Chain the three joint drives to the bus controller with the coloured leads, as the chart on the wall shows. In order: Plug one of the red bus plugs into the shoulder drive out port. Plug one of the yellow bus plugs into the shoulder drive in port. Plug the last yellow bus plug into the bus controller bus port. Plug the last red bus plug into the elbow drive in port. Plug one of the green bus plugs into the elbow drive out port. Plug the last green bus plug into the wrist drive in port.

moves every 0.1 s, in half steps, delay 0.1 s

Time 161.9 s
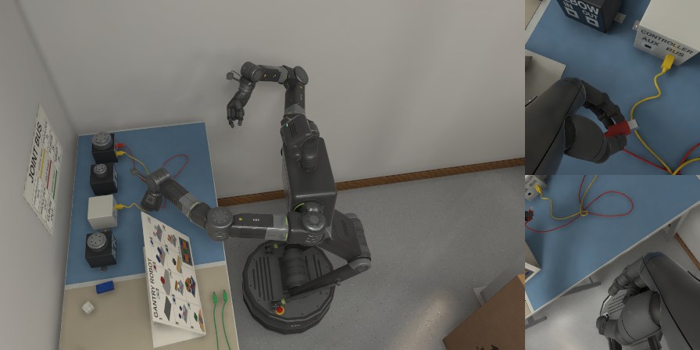C553 R485831574509554417433565536018t515524625i515570625m507544574r490541566l479539559e553830644 L394880510495579562545447572011t516467625i524441626m507441625r490457556l478458551e472831451

R561502501497486513500 L479498500501504502500
R530500501
hold
hold
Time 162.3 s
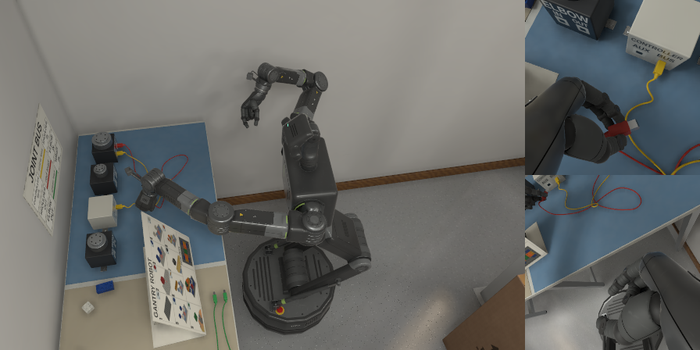C553 R498832574511554417424559528018t515524625i515570625m507544574r490541566l479539559e571833640 L390880510497578562547446570011t516467625i524441626m507441625r490457556l478458551e472832457

hold
R500498497501500502500
Lt503485495m499505498
L502498496
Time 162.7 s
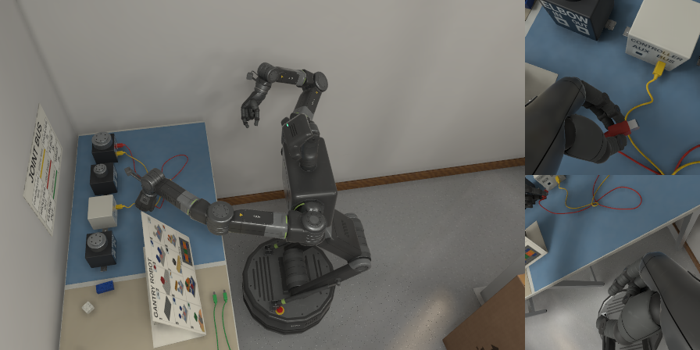C553 R498832574511554417424559528018t515524625i515570625m507544574r490541566l479539559e571833640 L390880510497578562547446570011t516467625i524441626m507441625r490457556l478458551e472832457

L501498494
L501498492 B500499499
L502498490 B500499497
L503498487500498500500 B501499496
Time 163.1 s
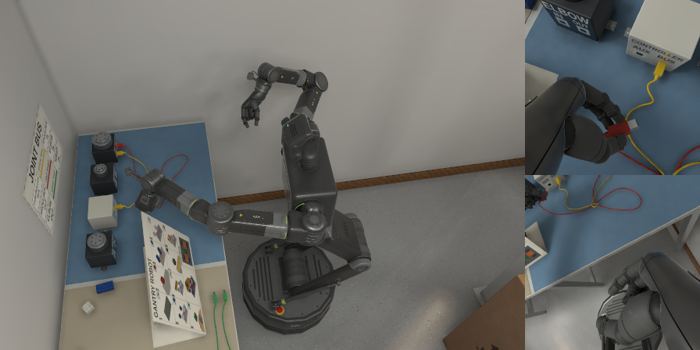C553 R498832574511555417424558528018t515524625i515570625m507544574r490541566l479539559e571833640 L390880510497578562547446570011t516467625i524441626m506440625r490457556l478458551e472832456

L503498487 B501498496
L502498480 B501498496
L503500479502498499500 B501498495
L505498478502496499500 B501498493
